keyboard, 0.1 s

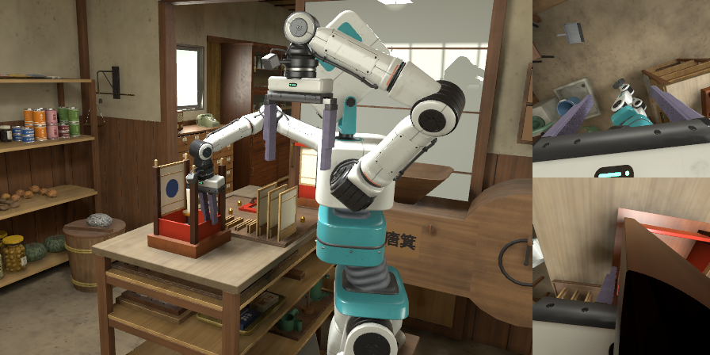R -179 504 1546, 10 98 20, -88 0 48, 21. L 68 173 950, 0 100 0, -78 0 62, 128. Base. Camera 604, 1 22 98, 100 -3 0

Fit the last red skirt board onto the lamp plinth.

R> x1
